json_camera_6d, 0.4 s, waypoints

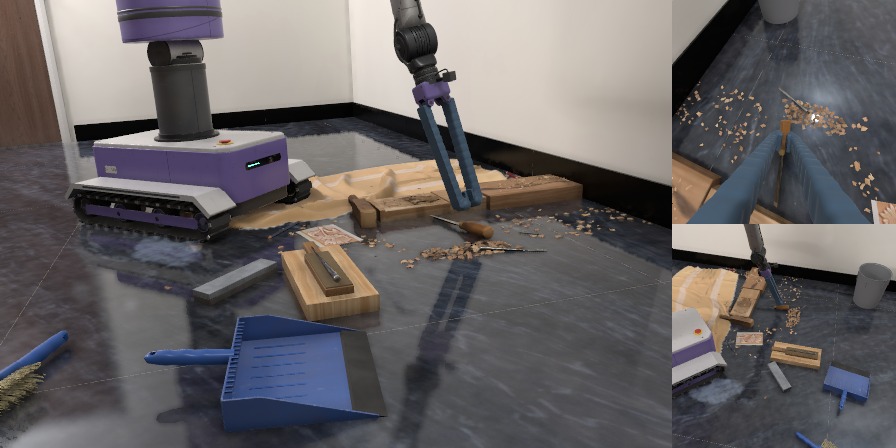R 329 -62 1447, 32 95 4, -87 31 -39, 9. Camera 472, -6 -95 -29
{"arm": {"position": [0.329, -0.062, 1.447], "rotation": [0.385, -0.090, -0.918, -0.866, 0.310, -0.394], "gripper": 0.009}}

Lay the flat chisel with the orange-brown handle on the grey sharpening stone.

{"arm": {"position": [0.334, -0.055, 1.446], "rotation": [0.441, -0.051, -0.896, -0.830, 0.357, -0.429], "gripper": 0.025}}
